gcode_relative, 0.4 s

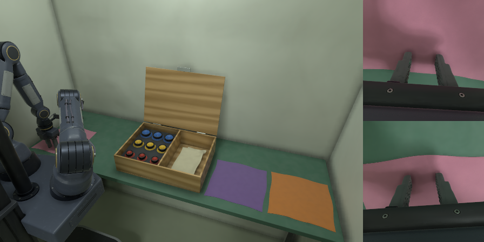R 499 242 18, 0 0 -100, 1 -100 0, 38. L 316 244 18, 0 0 -100, 1 -100 0, 38. Base. Camera -416 -776 846, 79 29 -54, 34 -94 0

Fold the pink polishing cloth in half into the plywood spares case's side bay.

T1 G91 G1 X0.0 Y-0.4 Z-7.0
T2 G91 G1 X-0.1 Y-0.5 Z-5.0
